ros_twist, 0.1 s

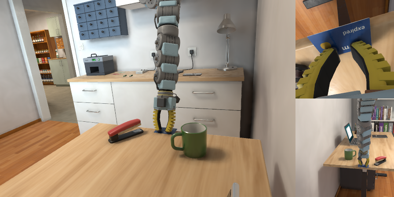R 628 254 10, 35 0 -94, 2 100 1, 23. Camera 1295 526 357, -86 -43 -28, -42 90 -9

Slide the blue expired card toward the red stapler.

twist: {linear: {x: 0.001, y: -0.004, z: 0.054}, angular: {x: 0.00, y: 0.00, z: 0.00}}
gripper: {position: 0.021}
